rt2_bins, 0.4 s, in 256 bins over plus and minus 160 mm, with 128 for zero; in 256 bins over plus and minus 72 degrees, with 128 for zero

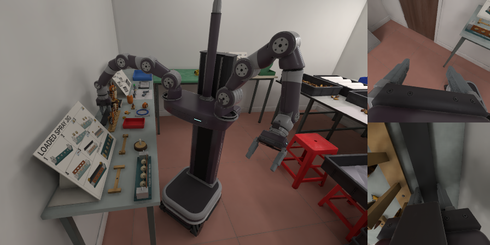R 253 -664 18, 0 -1 -100, 73 -68 0, 41. L 261 433 182, 73 -13 -67, -29 -95 -14, 94. Base. Camera 867 476 650, -71 -49 -51, -59 81 4

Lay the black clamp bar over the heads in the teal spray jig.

0 128 128 185 122 125 128 170 128 128 128 128 128 128 0 128 128 128
